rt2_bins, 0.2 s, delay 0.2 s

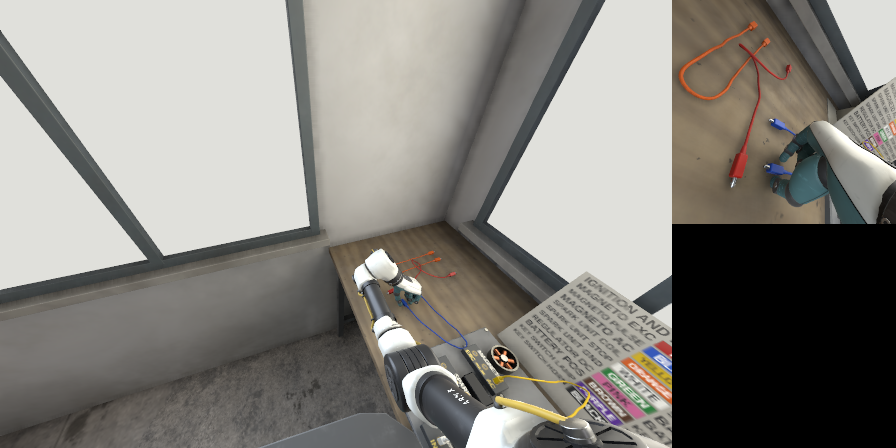R 450 -385 15, -26 2 -97, -6 -100 0, 12, tips 15 28 124, 15 65 125, 7 44 64, -10 41 58, -22 41 52. Base. Camera 84 -40 738, 75 -19 -63, -25 -97 -1

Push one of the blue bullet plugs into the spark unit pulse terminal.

0 128 128 133 128 128 128 216 128 128 128 128 125 128 128 129 131 128 128 129 128 128 128 128 128 128
